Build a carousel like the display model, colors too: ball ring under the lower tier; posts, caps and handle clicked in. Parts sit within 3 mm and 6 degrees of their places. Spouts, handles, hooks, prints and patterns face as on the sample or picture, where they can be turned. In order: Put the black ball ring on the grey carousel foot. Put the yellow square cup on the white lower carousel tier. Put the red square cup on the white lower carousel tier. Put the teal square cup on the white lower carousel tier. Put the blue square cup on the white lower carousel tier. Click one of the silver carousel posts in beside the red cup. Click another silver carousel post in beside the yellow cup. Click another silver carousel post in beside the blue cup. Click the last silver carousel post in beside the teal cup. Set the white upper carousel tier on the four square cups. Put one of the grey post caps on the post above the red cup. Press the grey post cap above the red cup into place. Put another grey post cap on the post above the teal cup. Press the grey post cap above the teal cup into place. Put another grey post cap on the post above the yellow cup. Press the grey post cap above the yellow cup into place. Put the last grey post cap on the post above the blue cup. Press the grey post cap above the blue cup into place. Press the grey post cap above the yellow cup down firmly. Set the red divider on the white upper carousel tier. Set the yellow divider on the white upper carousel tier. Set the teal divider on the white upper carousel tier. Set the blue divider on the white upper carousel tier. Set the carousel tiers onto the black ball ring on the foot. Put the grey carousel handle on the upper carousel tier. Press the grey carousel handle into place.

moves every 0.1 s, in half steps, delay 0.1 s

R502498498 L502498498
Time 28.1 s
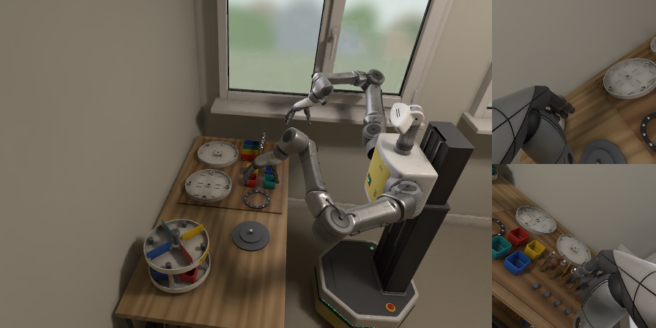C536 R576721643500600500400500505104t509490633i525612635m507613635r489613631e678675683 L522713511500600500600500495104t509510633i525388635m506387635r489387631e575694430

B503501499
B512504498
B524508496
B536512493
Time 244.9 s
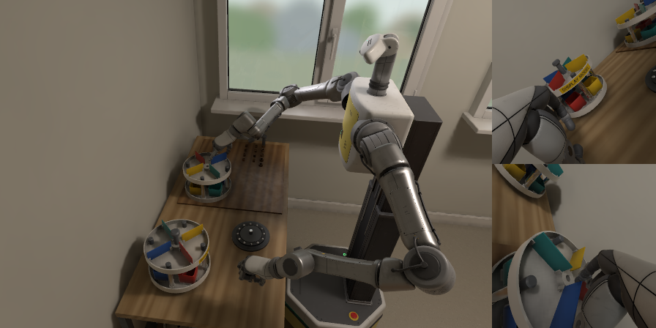C536 R472738586477594526418495444060t510499634i516602636m507548567r489547560e564685652 L510747418480598508590521463012t516469622i518428624m507453580r489457571e619671374

Rt501522501
Rt501522501
Rt501522501
R500500500t501516501i501484501
R500508500t500505501i500495501
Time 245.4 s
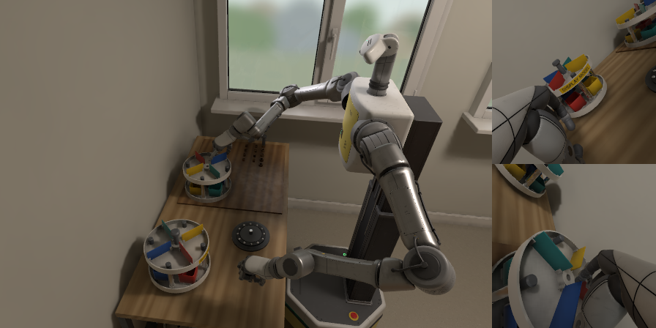C536 R471739586477594526418496444061t510498634i516602636m507548567r489547560e564685652 L510747418480598508590521463012t516469622i518428624m507453580r489457571e619671374

R500514500t500499500i500501500
R500512500
R500508500
R502502502t500500501i500500501
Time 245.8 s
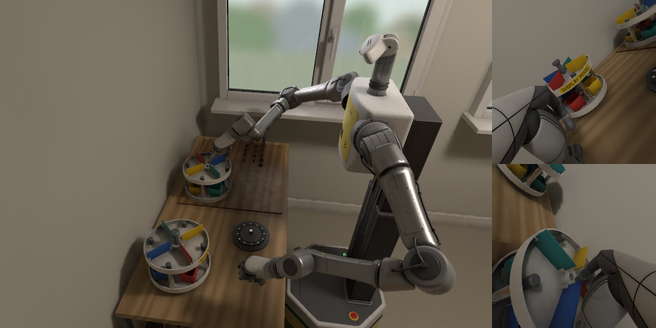C536 R471742586477594526418496444064t510496634i516604636m507548567r489547560e564687651 L510747418480598508590521463012t516469622i518428624m507453580r489457571e619671374

Rt500498500i500502500
Rt499495499i500506499m500499504r500498503
Rt499495499i500507498m500499506r500497507
Rt499496499i500509497m500500506r500497507
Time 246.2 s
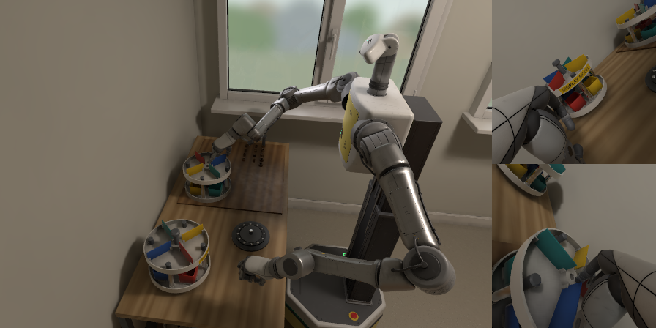C536 R471742586477594526418496444070t509492634i516608636m507547571r489545563e564687651 L511747418480598508590521463012t516469622i518428624m507453580r489457571e619671374

Ri500504499m500500507r500499507
Rm500500506
Rm500499505r500500503
Rm500500503
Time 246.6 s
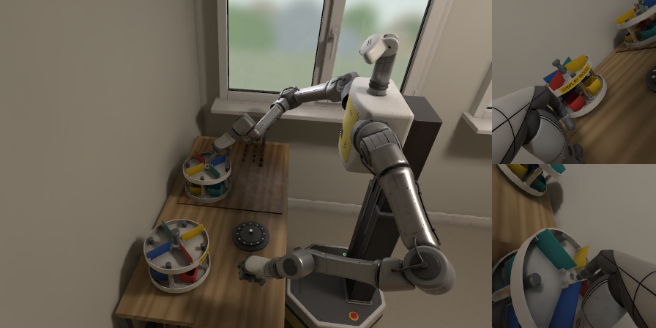C536 R471742586477594526418496444074t509490633i516612634m507547579r489544570e564687651 L510747418480598508590521463012t516469622i518428624m507453580r489457571e619671374

hold
Li500499500
Lt499503504i500495505m500500505
Lt497514510i500482511m499497522
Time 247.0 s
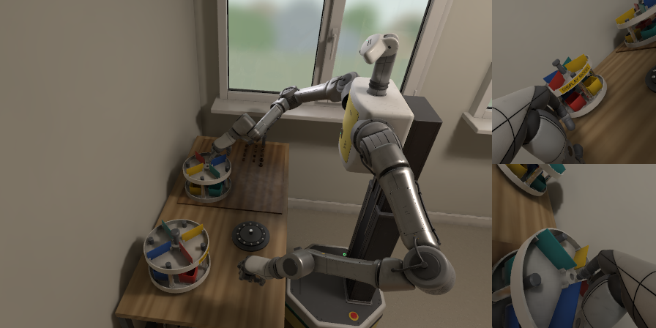C536 R471742586477594526418496444074t509490633i516612634m507547580r489544571e564687651 L510747418480598508590521463014t516470623i518426625m507453581r489457571e619671374

Lt494529512i503470511m498474545
Lt494534507i507467505m500449547
Lt495527501m499440531
Li505490498m502461509
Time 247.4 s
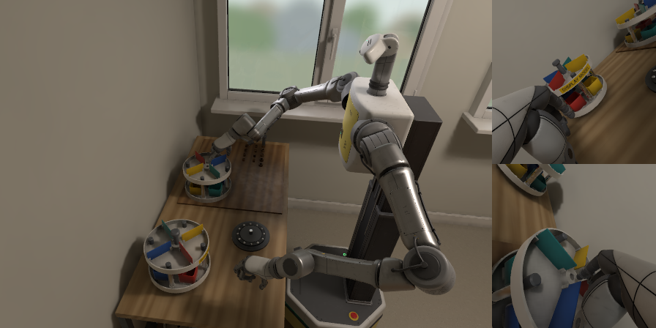C536 R471742586477594526418496444074t509490633i516612634m507547580r489544571e564687651 L510747418480598508590521463079t510500635i522392636m505418631r489457571e619671374

Lt499506499i502498500m501480501
hold
hold
R502474502t500504501i500495501 L499486512t501496501i500502501m500503500
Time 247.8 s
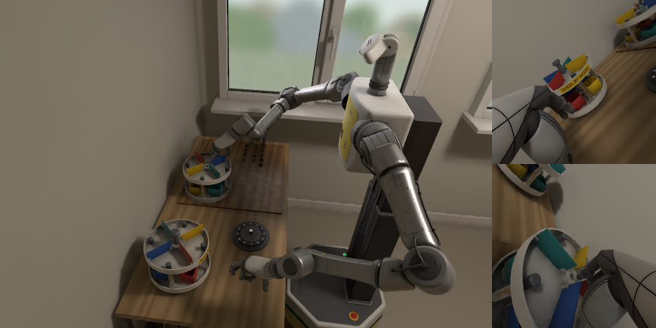C536 R471742586477594526418496444074t509490633i516612634m507547580r489544571e564687651 L510747418480598508590521463104t509510633i525388635m506388635r489457571e619671374

R505454505t501507501i500492501 L493474527t501493501i500506501m500507500
R517456524496508500500t501510501i500490501 L483474558500498498500t502490501i500509501m500510500
R534476548494516499500t502510500i500490500e532482536 L472484588500496496500t502490500i500510500m500511500
R549496573492522497500t502509500i500490500 L468488602500494496500t502491500i500510500m501511500
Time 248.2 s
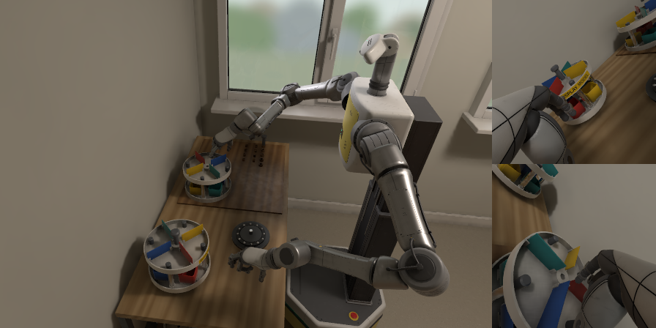C536 R475734591478594526414494449058t510500634i516601636m507547580r489544571e567683656 L507744429482598507591519464086t510500634i525397636m506398635r489457571e614678376

R557508588490526497500t502509500i500489500 L468486602498496496500t501491500i500510500m501511500
R563516593490530497500t502509500i500489500 L468488602498496498500t502491500i500510500m500511500
R563516591490530497500t502510500i500495500 L469488600500496498500t502490500i500509500m500505500
R563516591490530497500t500503500i500496500 L467488600500496496500t500497500i500503500m500505500
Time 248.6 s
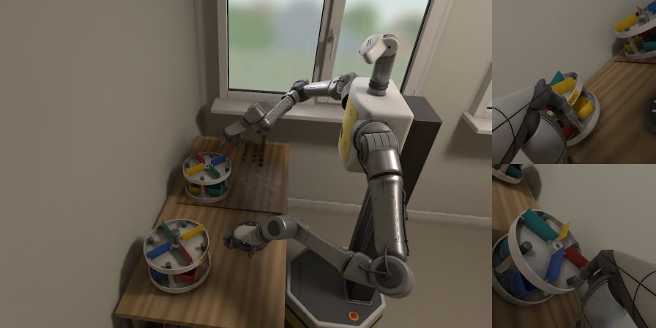C536 R487737609485596522406493468040t512512634i516588636m507547580r489544571e584682666 L500742451484599505593517467062t512488634i525410636m507411635r489457571e601695385

R563516591490530497500t500502500i500498500e579480537 L467490600500496496500t500497500i500503500m500504500
R561518592490528497500t500502500e577472535 L467490600500496496500t500500499i500500499m500501500
R561516592490528497500t500502500 L467490600500494498500t500492499i500505499m500503499r500500499
R563516591490530497500t500502500 L467490598500496498500t500499500i500501500m500501500r500500501
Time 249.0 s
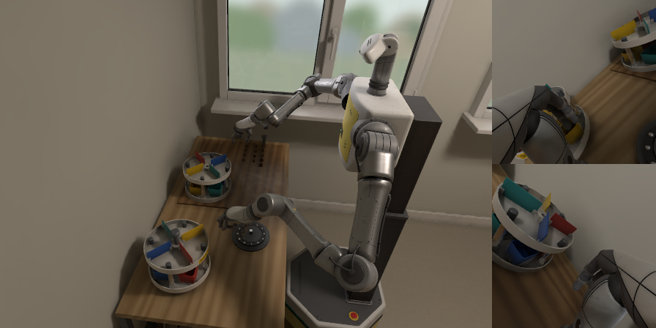C536 R499740626490598517401492486037t513514634i516586636m507547580r489544571e598678672 L493740470487599504594514470057t513486634i525412635m507413635r489457571e587705395

R563516591492530497500t499500500i500497500 L467488598500496496500t500496500i500502500m500503500r500499500
R563516591492530497500t500507499i501490499m500500498r500500499 L467488598500496496500t500502500m500500501r500500501
R563516591490530497500t500501500i500500499m500499500r500500501 L467490598500496498500t500501500
R563516589490528497500i500503500m500500501 L467490596500496498500m500499500e426516589
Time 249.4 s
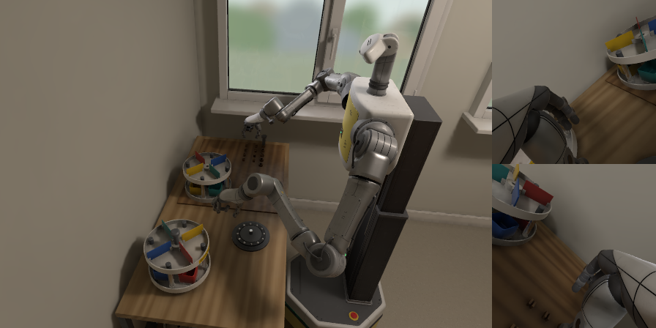C536 R514744648496599510401495512029t513518634i517580635m507547579r489544570e618670678 L485738494489599503596511474053t513484634i525415635m507415636r489456572e566716418

R563516589490528497500 L469490596500496496500e428510589
R563514589490530497500 L469490596500494496500e432506594
R561516588492530497500 L467490596500494498500e439502596
R551524573494524497500 L467488598500496498500e443494597
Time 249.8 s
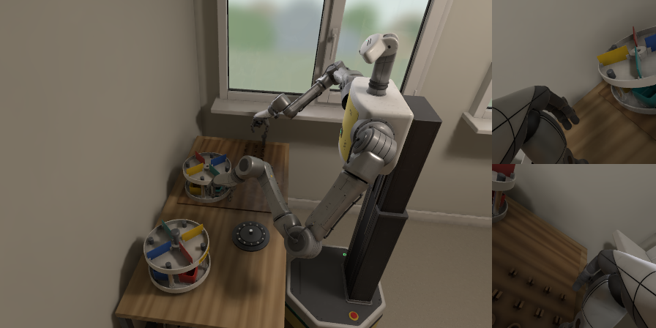C536 R526748665499600503405498531034t513516634i516585635m507547581r489544572e628663679 L479736513492600502597508477053t513484634i525415635m507414635r489457572e555717432

R538530552496516498500 L467490598500496498500e447488597
R521526528498510500500 L467490596500496498500
R509518507500504500500 L467490596500496498500
R504510498 L467488596500496498500
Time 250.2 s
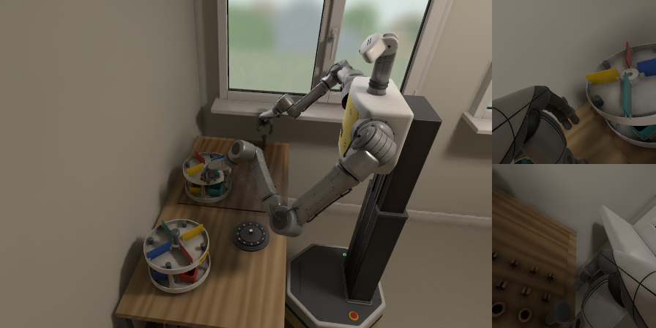C536 R533754675500600499409500541034t513516634i516585635m507547581r489544572e634662679 L471734537495600501598505481053t513484634i525415635m507414635r489457572e541714459

L469488596500496498500e452458588
L469490596502496498500e447444581
L467488594502494498500e458444587
L467488594502494498500
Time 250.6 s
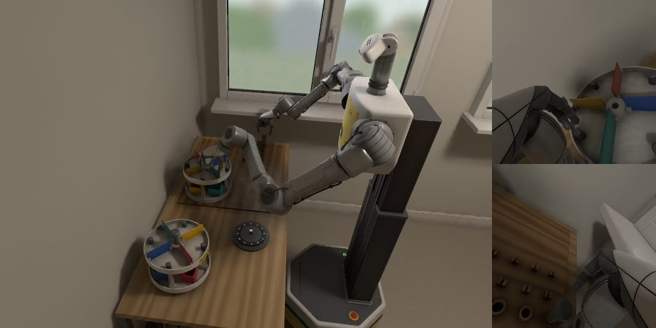C536 R533755675500600500409500541034t513516634i516585635m507547581r489544572e634663679 L464733558498600500599502484053t513484634i525415635m507414635r489457572e532703478

R502496498 L469490594500496498500
L473502580500496498500
L481514559
L489518527
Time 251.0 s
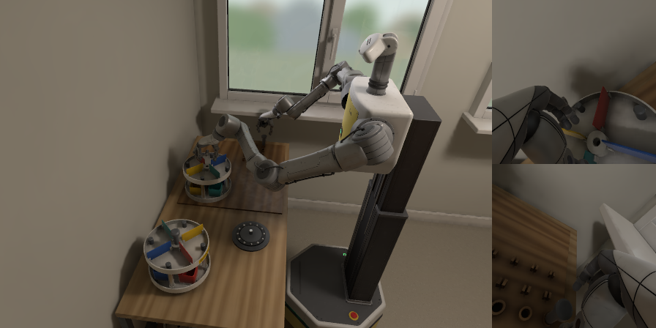C536 R533755675500600500409500541034t513516634i516585635m507547581r489544572e634663679 L458733576500600499599499487053t513484634i525415635m507414635r489457572e530694497

L497516506
L502510496
hold
hold
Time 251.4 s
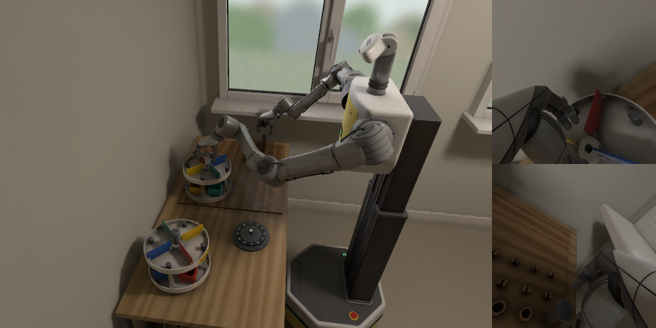C536 R533755675500600500409500541034t513516634i516585635m507547581r489544572e634663679 L457736577500600500599500487053t513484634i525415635m507414635r489457572e531695498

hold
hold
L502498496
R502496496 L501498494
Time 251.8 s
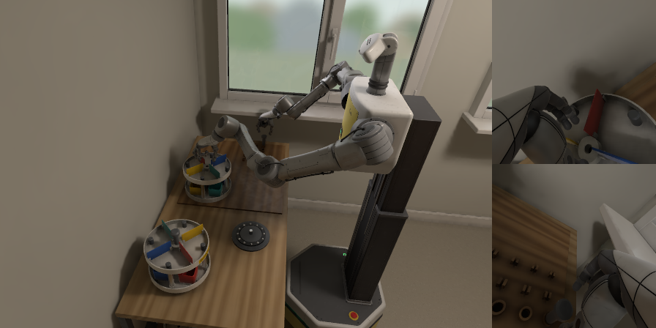C536 R533755675500600500409500541034t513516634i516585635m507547581r489544572e634663679 L457736577500600500599500487053t513484634i525415635m507414635r489457572e531695498

hold
R502496496
hold
hold
L504510498t500498500i500501500m500502500
